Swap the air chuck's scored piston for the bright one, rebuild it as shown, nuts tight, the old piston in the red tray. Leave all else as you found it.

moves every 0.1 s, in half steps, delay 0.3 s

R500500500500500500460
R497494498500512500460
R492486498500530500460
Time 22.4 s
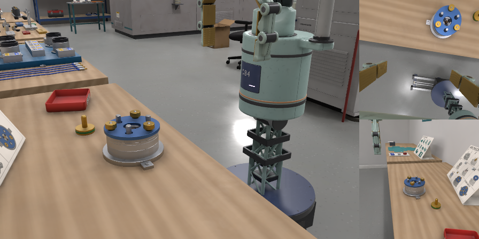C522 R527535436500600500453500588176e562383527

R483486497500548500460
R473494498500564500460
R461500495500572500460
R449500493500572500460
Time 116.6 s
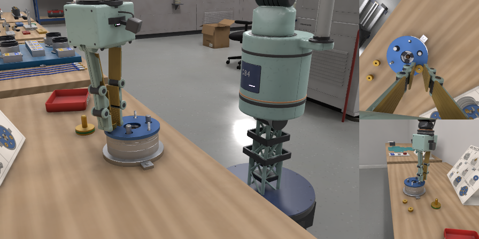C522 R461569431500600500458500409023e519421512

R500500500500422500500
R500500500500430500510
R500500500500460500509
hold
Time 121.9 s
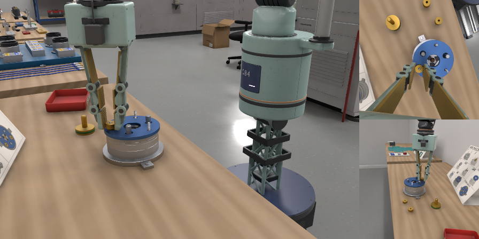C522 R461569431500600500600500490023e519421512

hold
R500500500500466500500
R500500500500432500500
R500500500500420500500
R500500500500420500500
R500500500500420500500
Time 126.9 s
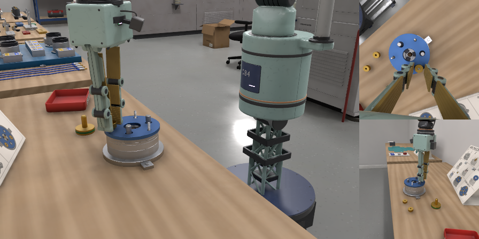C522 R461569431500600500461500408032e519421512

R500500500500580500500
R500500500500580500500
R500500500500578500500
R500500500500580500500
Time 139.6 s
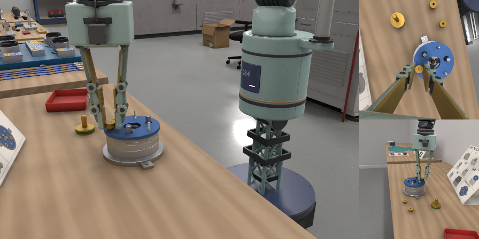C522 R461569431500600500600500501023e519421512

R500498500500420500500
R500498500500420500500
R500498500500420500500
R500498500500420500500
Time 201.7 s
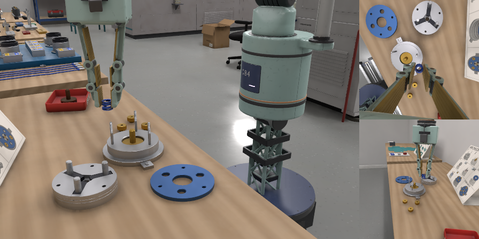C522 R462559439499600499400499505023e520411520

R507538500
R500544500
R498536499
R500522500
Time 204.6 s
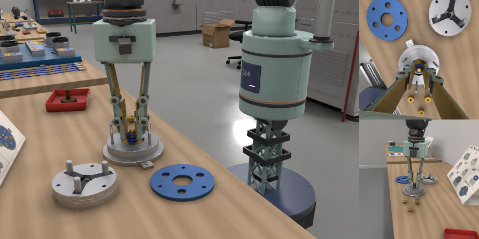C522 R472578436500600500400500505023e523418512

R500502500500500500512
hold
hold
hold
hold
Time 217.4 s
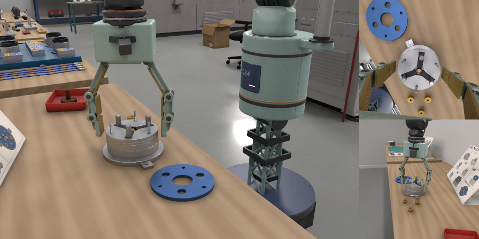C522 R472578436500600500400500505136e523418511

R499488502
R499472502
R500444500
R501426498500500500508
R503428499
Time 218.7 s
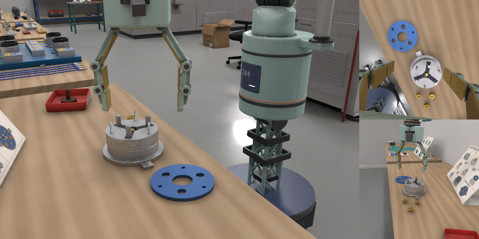C522 R482560424500600500400500505144e531411512

R550538439
R527564467
R510578487
R499574497
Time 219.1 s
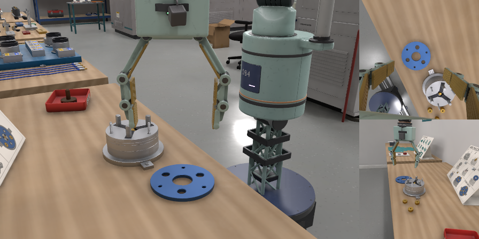C522 R498562405499600502400499505144e541421499

R499558502
R498538503
R498524503
hold
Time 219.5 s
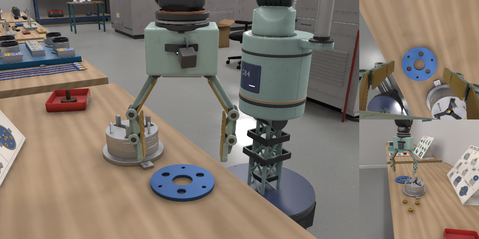C522 R500577401500600502400500505144e541431493

hold
R500500500
hold
hold
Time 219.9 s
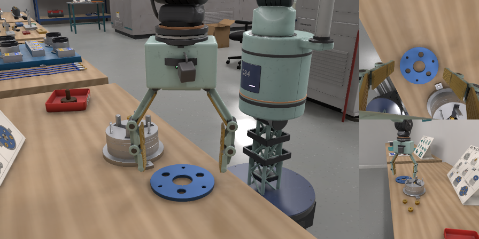C522 R500582402500600501400500505144e540433492

hold
R500510500
R500520500
R498528499
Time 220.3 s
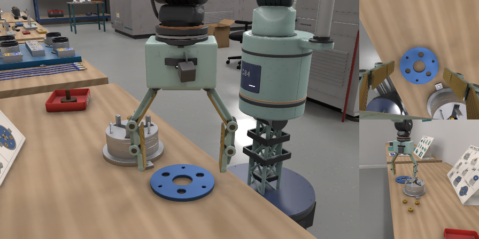C522 R500582402500600500400500505144e540433492

R500526500
R500520500
R500512500
R500506500
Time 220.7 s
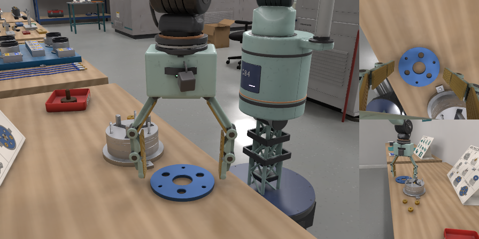C522 R500586402500600501400500505144e540435491

hold
R500500500500500500477
hold
hold
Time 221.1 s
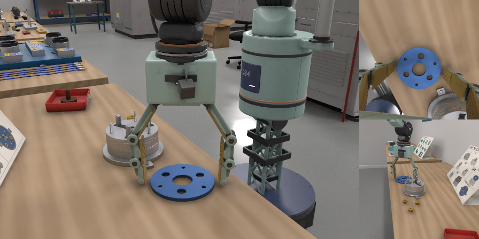C522 R500589402500600500400500505144e539437490

hold
hold
hold
R500500500500500500492
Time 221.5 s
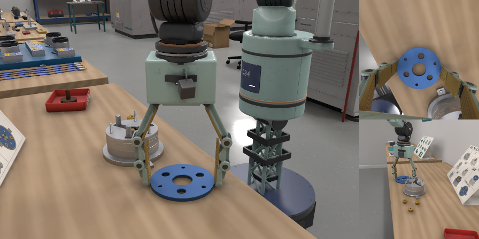C522 R500589402500600500400500505127e539437490

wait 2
R500492500
R500482500
R500464500
R500452500
R500440500
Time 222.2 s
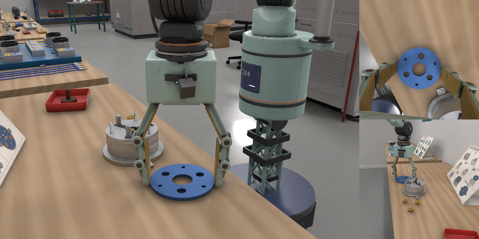C522 R500588402500600500400500505127e539437490

R500436500
R499436502
R495436504
R483440520
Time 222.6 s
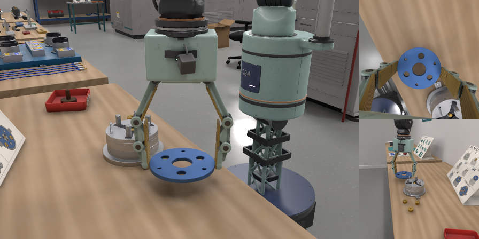C522 R500579402500600500400500505127e541431493

R466442541
R447462566
R429482584
R420494595501500498500
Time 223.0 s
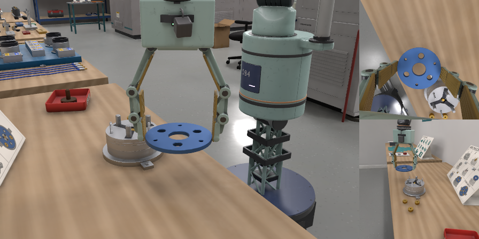C522 R498564405499600500400499505127e541423498

R422496596
R431498585
R444502567
R466512541
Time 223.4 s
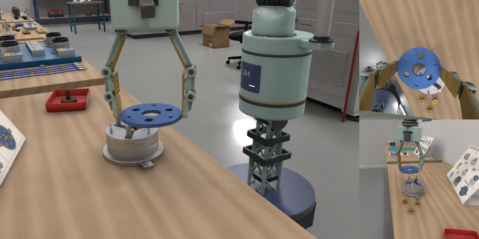C522 R482560424501600499400501505127e533413509

R484522519
R497524505
R500518500
R501508498
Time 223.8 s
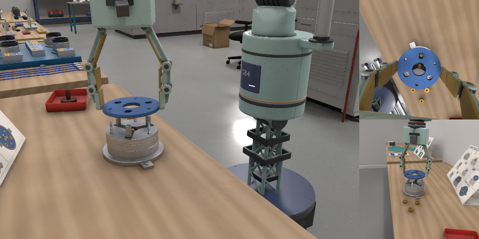C522 R472562436501600499400501505127e526409517

hold
hold
hold
R500500500
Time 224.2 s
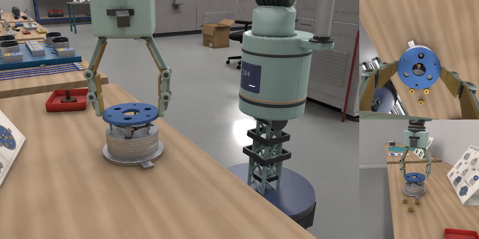C522 R472565436500600500400500505127e525411515

R500504500
R500508500
R500510500
R500510500
R500510500
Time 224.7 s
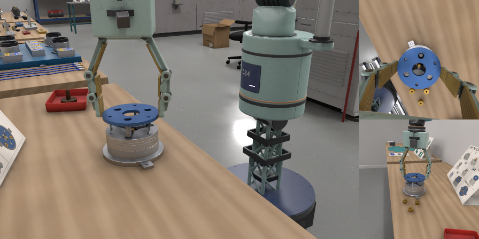C522 R472566436500600500400500505127e525412515

R500508500
R500508500
R500508500
R500510500
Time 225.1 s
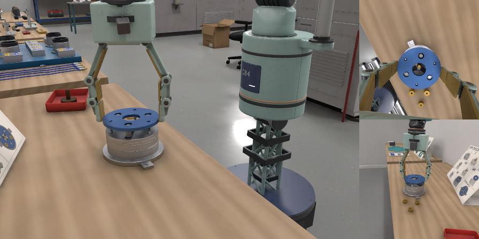C522 R472569436500600500400500505127e524413515

R500510500
R500510500
R502510501
R502510501
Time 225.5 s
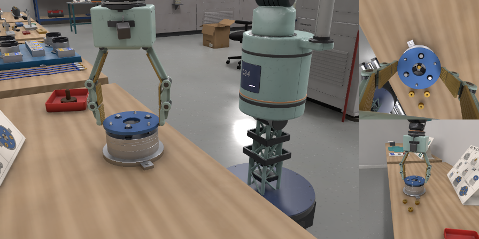C522 R472571436500600500400500505127e524414514

R500508500
R500504500
hold
hold
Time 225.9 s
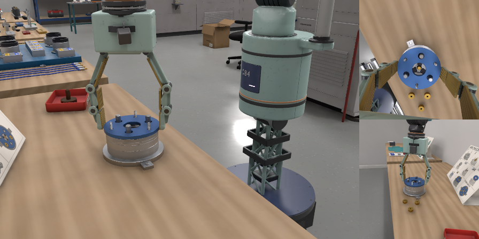C522 R472574436500600500400500505127e524415513

R500498500
hold
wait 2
R500500500500500500517
hold
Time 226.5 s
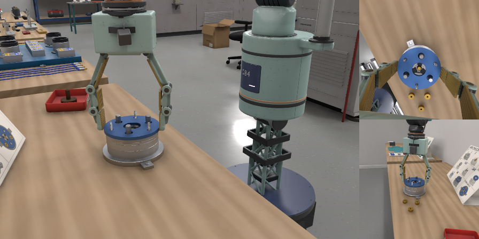C522 R472574436500600500400500505127e524416513

hold
hold
hold
hold
hold
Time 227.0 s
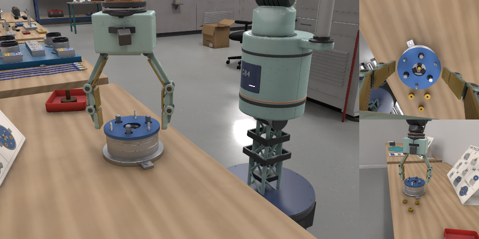C522 R472574436500600500400500505138e524416513

hold
R500488500
R500474500
R499450502
R499438502500498500460
R500448507500488500460
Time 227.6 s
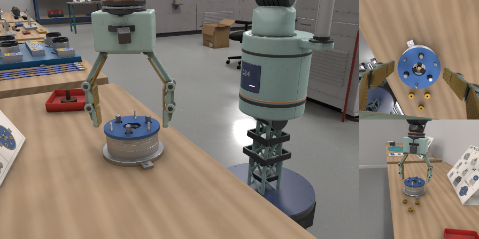C522 R472573436500600500400500505144e524415513

R503474518500472500460
R507494544501452498460
R511496572501436498460
R509498590500428500460
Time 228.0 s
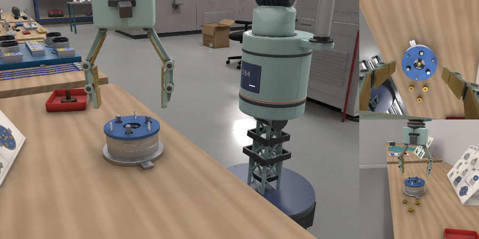C522 R472561437500600499400500501138e526409517

R513498599500428500460
R514500594503430499460
R511500583503428499469
R508508556504440498500
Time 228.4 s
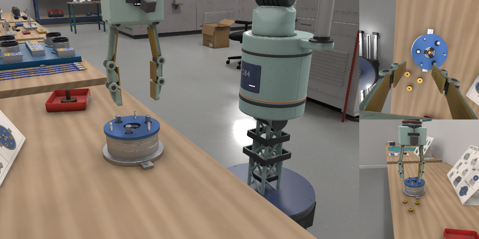C522 R474561454500600498413499450073e527400525

R503516530505464499500
R500540512505484499500
R501564503
R500570500
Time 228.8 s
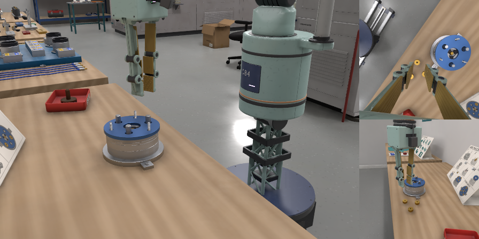C522 R477561469500600498446498416035e528392535

R500562500502500501500
R500542500
R501528498
R500512500
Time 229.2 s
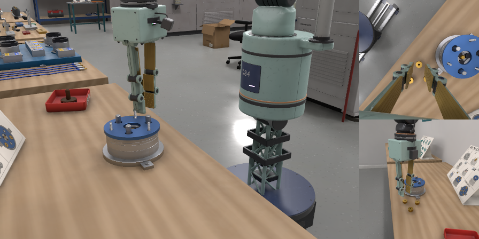C522 R477573470501600500449501414035e524399530

hold
R500500500
hold
R500500500
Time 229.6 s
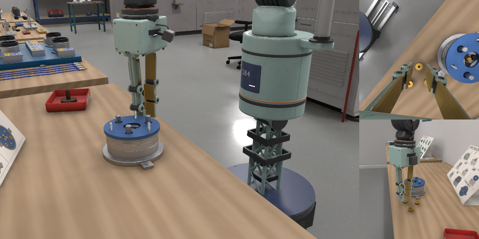C522 R477580470500600501450501414035e522403527

R500510500
R500526500
R500532500
R499526502
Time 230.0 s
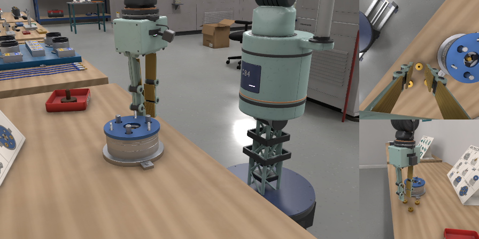C522 R477580470500600500449500414035e522402527

R499514502
R500506500
hold
R500500500498500499481
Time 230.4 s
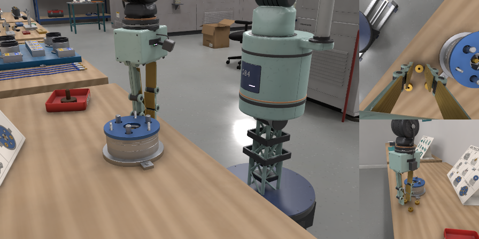C522 R477586470500600501449501414035e520406525

R500500500
hold
hold
hold
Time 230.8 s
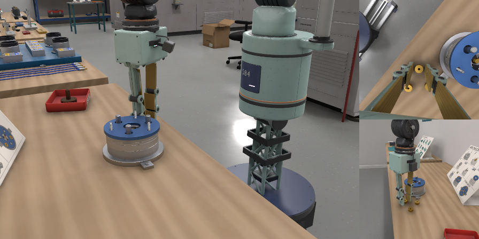C522 R477586470501600500449500414031e520406525

hold
R500488500499490502492
R500474500499480502500
R502450501500468500500
R501432498503456499500
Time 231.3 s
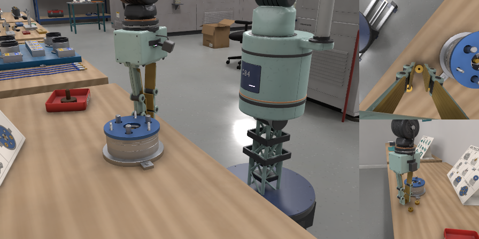C522 R477586470501600500449500414023e519406525

R502418489503452499500
R502416473501452498500
R508428444501452498500
R512448417501450498500
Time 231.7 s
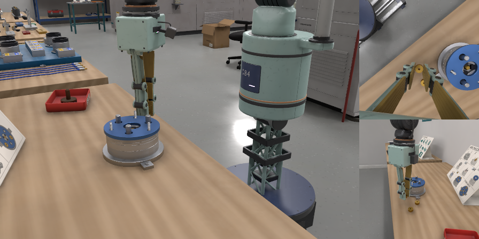C522 R477576470500600499472499404023e523400529

R513476396502450501500
R514494387500452500500
R516502388497452501500
R515504402496454500500
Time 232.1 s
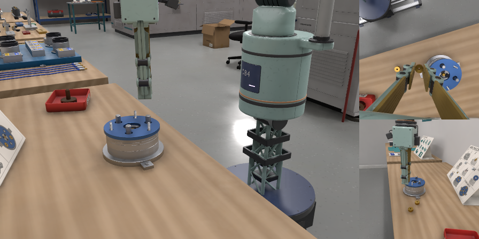C522 R478560459500600500509500400023e529396529

R511510427495466501500
R507518453496478500500
R503518479
R501516494
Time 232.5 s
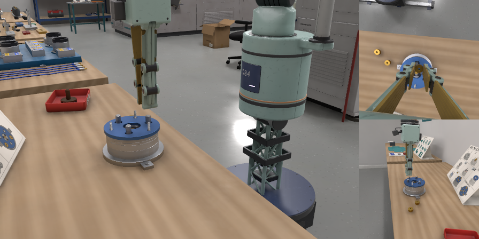C522 R481559439501600502541502409023e532406516

R500510500497500501500
hold
hold
hold
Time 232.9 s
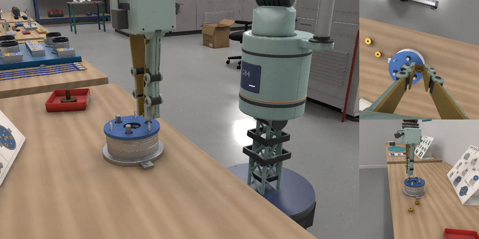C522 R482562430500600501553501415023e531410512

hold
R500504500
R500508500
R498510499
R500510500
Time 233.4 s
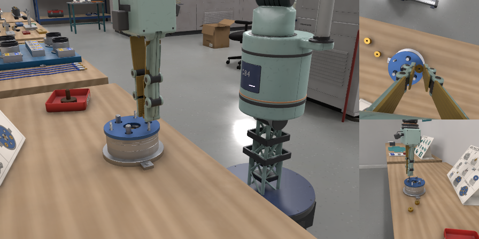C522 R482563430500600500553500415023e532410512

R500510500
R500510500
R500510500
R500510500
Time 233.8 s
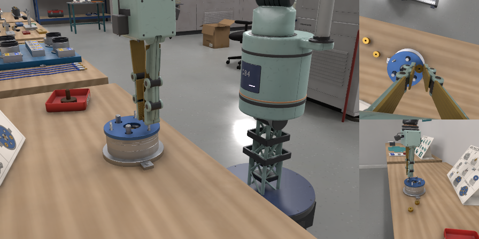C522 R482565430500600500553500415023e531411512

R500510500
R500508500
R500506500
hold
